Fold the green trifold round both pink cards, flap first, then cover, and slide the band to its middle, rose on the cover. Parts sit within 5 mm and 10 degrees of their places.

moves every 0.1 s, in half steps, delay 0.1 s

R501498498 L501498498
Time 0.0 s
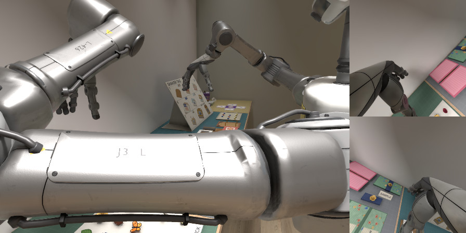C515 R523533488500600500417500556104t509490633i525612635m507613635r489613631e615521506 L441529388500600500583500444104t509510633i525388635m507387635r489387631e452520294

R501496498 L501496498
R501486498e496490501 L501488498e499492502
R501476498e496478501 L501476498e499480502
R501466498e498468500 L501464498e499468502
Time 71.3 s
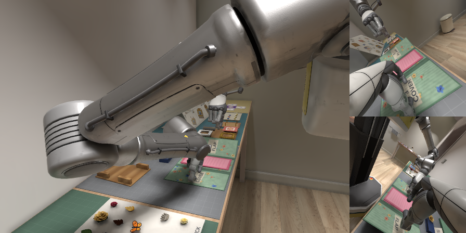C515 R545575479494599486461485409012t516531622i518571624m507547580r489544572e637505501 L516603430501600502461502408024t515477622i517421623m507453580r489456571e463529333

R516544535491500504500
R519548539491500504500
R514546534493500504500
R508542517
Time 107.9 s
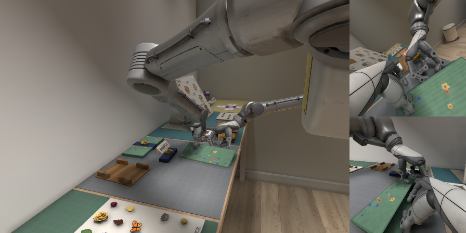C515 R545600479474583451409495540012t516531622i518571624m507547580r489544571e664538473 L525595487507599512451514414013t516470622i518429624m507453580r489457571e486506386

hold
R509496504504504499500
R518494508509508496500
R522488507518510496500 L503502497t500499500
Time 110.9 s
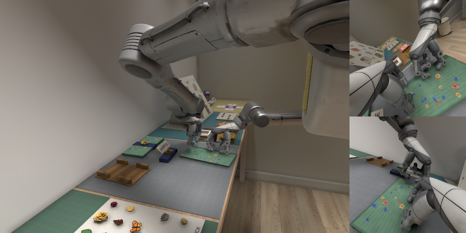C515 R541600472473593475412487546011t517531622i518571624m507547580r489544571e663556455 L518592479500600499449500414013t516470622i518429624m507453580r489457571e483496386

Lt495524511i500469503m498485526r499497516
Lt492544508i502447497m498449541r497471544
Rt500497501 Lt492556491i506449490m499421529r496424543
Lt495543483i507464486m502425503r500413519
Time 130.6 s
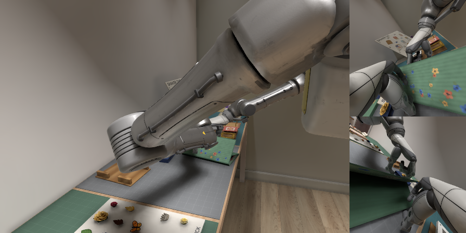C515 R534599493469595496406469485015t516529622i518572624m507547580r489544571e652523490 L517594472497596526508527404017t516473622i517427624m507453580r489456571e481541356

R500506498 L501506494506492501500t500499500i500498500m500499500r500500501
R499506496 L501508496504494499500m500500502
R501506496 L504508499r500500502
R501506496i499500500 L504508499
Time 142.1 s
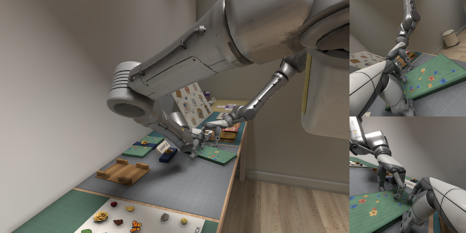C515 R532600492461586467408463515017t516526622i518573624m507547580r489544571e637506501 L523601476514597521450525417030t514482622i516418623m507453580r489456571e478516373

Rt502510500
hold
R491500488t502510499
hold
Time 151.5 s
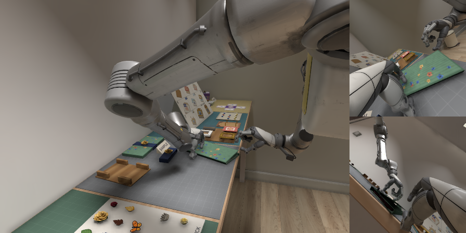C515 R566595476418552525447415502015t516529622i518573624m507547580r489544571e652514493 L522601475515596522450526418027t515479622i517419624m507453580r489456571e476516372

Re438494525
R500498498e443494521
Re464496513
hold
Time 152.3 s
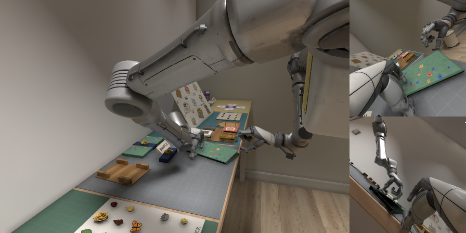C515 R566595478421555525444417505015t516529622i518573624m507547580r489544571e639511499 L522601475515596522450526418027t515479622i517419624m507453580r489456571e477516372

R494490526481510472500
R493488530481512470500
R489490533481512472500
R482496535481512472500
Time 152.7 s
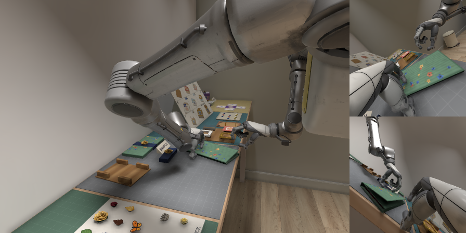C515 R565594484436573522430432521015t516529622i518573624m507547580r489544571e640499501 L522601475515596522450526418027t515479622i517419624m507453580r489456571e477516372

R474502539481512472500e476450512
R464506541481510474500e468460512
R457512545482510475500e462466513
R454514548484510475500e454472513
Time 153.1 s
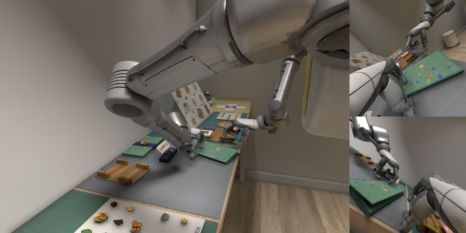C515 R559596493453587515420451535015t516529622i518573624m507547580r489544571e636489503 L522601475515596522450526418027t515479622i517419624m507453580r489456571e476516372

R455514545484510477500e445476513 L501500498
R465510535487508480500e457482510
R472506521492504485500e463488509
R471506492496502493500e463502507
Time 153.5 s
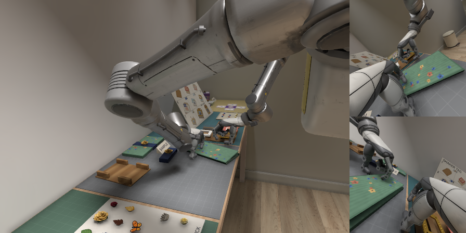C515 R551600501467594508417467544015t516529622i518573624m507547580r489544571e627484506 L522601475515596522450526418027t515479622i517419624m507453580r489456571e477516372

R466506467e456514506 L501498496
R460504454e450518506
R458502452 L497498495
R458500452 L483498479
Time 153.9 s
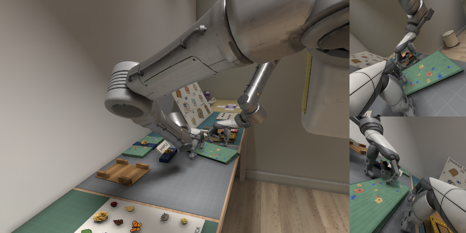C515 R543601495469595507416469545015t516529622i518573624m507547580r489544571e619486507 L522601475515596522450526418027t515479622i517419624m507453580r489456571e477516372

R460496454 L471498464
R473498465 L474498467
R487498480 L485498481
R496498493
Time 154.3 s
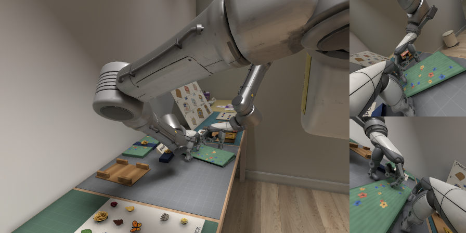C515 R536601487469595507416469545015t516529622i518573624m507547580r489544571e610489507 L517601470515596522450527418027t515479622i517419624m507453580r489456571e472516367

hold
hold
Li500500499
R501496498
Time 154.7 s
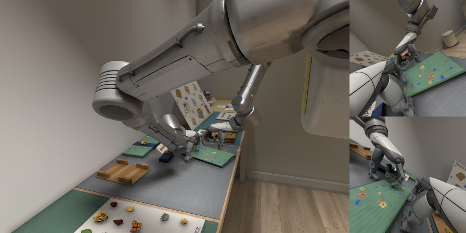C515 R536601487469595507416469545015t516529622i518573624m507547580r489544571e609489507 L517601470515596522450526418027t515479622i517419624m507453580r489456571e472515367

R510492498
R519486495
R531482491506498507500 Li500500501
R540480485509494514500
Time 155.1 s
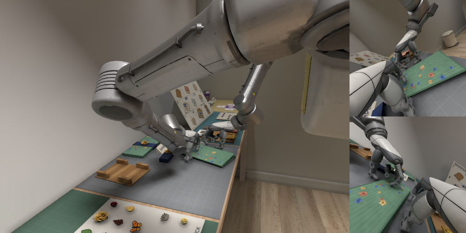C515 R538599487468595507416469545015t516529622i518573624m507547580r489544571e611488507 L517601469515596522450526418027t515479622i517419623m507453580r489456571e472515367

R542486478515492519500
R539492472518490525500
R534496469519490528500
R534496469519490528500
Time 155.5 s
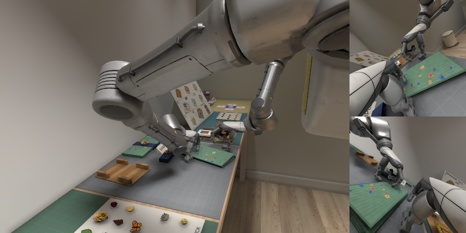C515 R546597483454588515420452535015t516529622i518573624m507547580r489544571e621492506 L517601469515596522450526418027t515479622i517419624m507453580r489456571e472515367

R536496469519488528500
R536496469519488528500
R536498469519490528500
R536498469519490528500e517550486
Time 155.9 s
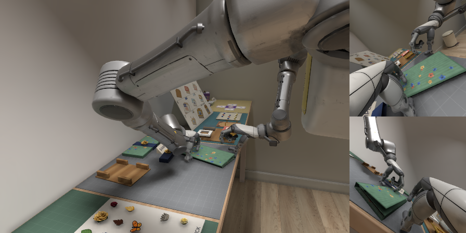C515 R553595477437574522429433522015t516529622i518573624m507547580r489544572e630502503 L517601469515596522450526418027t515479622i517419624m507453580r489456571e472515367

R534498469519488528500e513548485
R532498472519488528500e515546484
R529498475516490525500e513542485
R524498480513492520500e509532488
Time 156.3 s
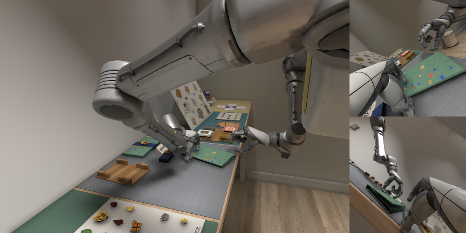C515 R559595472423559525441420509015t516529622i518573624m507547580r489544572e634511500 L517601469515596522450526418027t515479622i517419624m507453580r489456571e472515367

R513498487507496513500e503520493
hold
hold
hold
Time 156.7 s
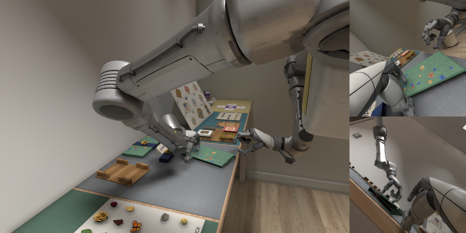C515 R562594470417550525449414502015t516529622i518573624m507547580r489544572e635516499 L517601469515596522450526418027t515479622i517419624m507453580r489456571e472515367

hold
R496494499494502493500
R490490500487504487500
R484486502479508482500
R480484503475510479500
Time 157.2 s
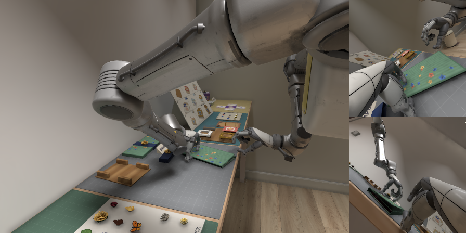C515 R561594470420555524445417507015t516529622i518573624m507547580r489544572e635513500 L517601469515596522450526418027t515479622i517419624m507453580r489456571e472515367

R478482503474508477500
R478484503474508477500
R478486503475508479500
R476488504475510479500t500502500i500498500e477454514
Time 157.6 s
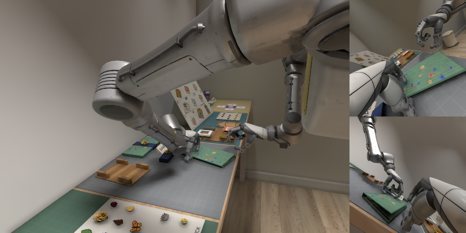C515 R557592471430569518435428523015t516529622i518573624m507547580r489544571e634504502 L517601469515596522450526418027t515479622i517419624m507453580r489456571e472515367

R472492502474510477500t500503499i500497499r500500499
R466496502472508478500t500501500i500498500r500499500
R462500503473508480500r500499500
R458504504475510479500r500500501
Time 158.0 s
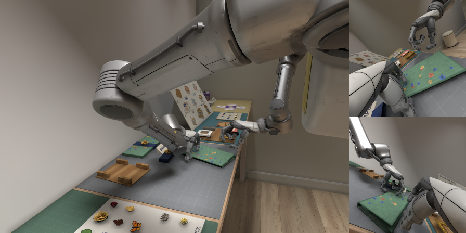C515 R551591472445583506426448542012t516531622i518571623m507547580r489543571e629495505 L517601469515596522450526418027t515479622i517419624m507453580r489456571e472515367

R456508504475510479500r500501500
R456510504475510479500
R462510503477508481500
R470510503482506484500
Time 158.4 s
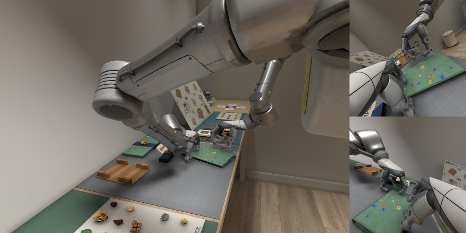C515 R542593472457590492423468556012t516530622i518571624m507547580r489544571e619490506 L517601469515596522450526418027t515479622i517419624m507453580r489456571e472515367

R482514502487504489500
R492516500494502493500 L501496498
R498518499497500497500 L498486500
R500514498499500496500 L495476505498500500500
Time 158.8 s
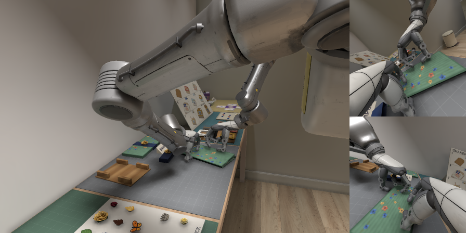C515 R538597473465592484423481561012t516530622i518571624m507547580r489544571e612488507 L517601469515596522450526418027t515479622i517419624m507453580r489456571e472515367

R500508498 L498470519493506506500
L503470532486512511500
L508474543479518517500
L509478547478518520500e613398623
